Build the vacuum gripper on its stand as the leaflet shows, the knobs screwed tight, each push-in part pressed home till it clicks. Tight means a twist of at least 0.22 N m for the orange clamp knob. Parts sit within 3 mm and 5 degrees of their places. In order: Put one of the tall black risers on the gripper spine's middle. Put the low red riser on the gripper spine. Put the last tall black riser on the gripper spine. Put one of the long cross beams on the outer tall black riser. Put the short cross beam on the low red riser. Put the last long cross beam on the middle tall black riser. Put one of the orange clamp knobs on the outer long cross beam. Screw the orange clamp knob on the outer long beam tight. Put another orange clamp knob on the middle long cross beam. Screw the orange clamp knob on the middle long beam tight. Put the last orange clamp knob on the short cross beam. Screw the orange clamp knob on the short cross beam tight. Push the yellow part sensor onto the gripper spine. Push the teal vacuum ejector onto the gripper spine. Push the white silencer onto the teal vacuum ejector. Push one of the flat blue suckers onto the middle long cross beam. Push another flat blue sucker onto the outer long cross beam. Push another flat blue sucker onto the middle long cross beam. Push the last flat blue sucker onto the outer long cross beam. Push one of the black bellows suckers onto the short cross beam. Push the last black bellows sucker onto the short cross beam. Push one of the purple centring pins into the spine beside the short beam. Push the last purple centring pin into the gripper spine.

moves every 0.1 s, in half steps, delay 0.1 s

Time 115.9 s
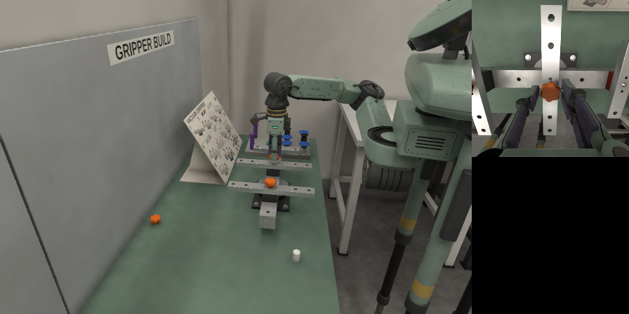C527 R536621491500600500506500600040e619580522

R500500500500380500500e502498499
R500500500500380500500e502498499
R501500502500380500500e500502500
R500500500500378500500e502498499
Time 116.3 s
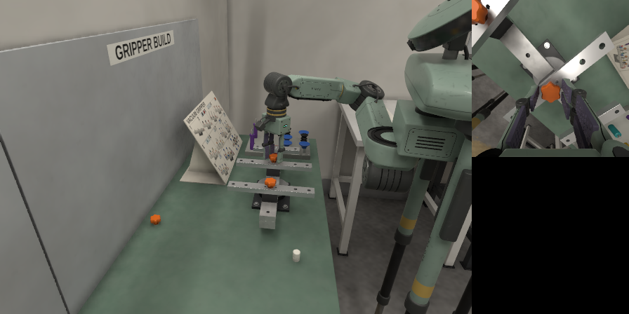C527 R536621491500600500422500563040e619580521

R500500500500378500500e500500500
R500500500500380500500e498502501
R500500500500380500500e500500500
R498500501500382500500e500498500
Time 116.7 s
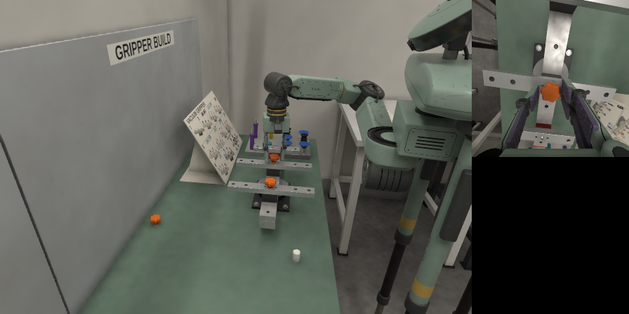C527 R536621491500600500402500482040e619580521

R500500500500380500500e500498500
R500500500500380500500e500500500
R500500500500378500500e496506501
R500500500500388500485
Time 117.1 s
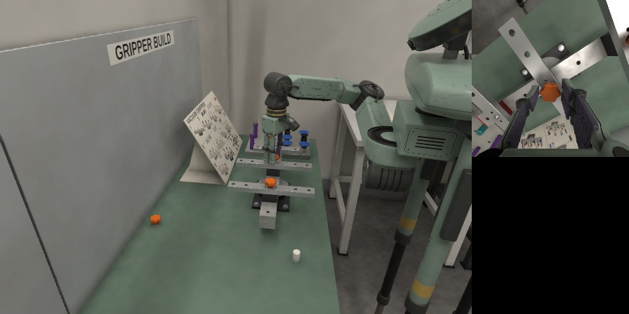C527 R536621491500600500440500420040e619580521

R500500500500426500500
R498502501500470500500
hold
hold
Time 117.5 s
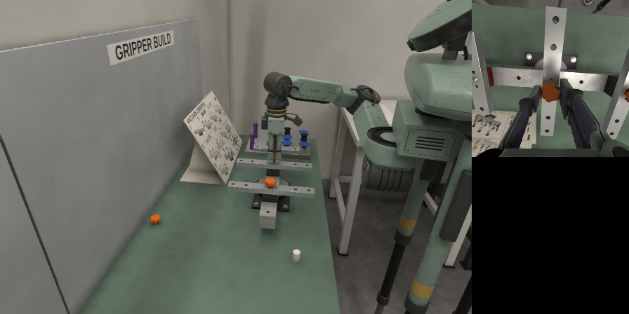C527 R536621491500600500490500401033e617584523

hold
R500502500500500500490
hold
hold
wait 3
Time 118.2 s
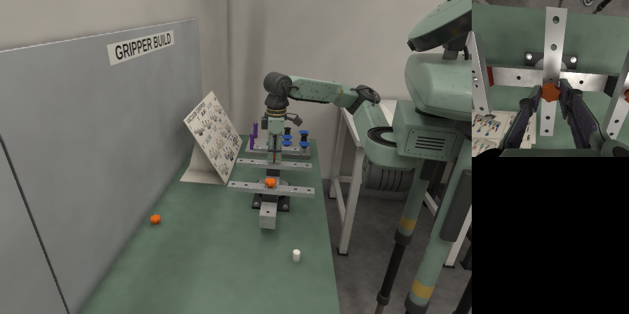C527 R536621491500600500490500401032e617584523

hold
hold
R500502500500548500500e509472490
R500502500500598500500
